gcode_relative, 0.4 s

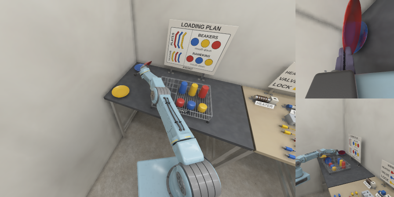R 968 108 100, 97 2 -24, -18 -65 -74, 2. Base. Camera 20 176 679, 67 -8 -73, -11 -99 0

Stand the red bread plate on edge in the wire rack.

G91 G1 X-16.7 Y-0.1 Z-10.9 A-0.2 B0.2 C-0.4 S0.0
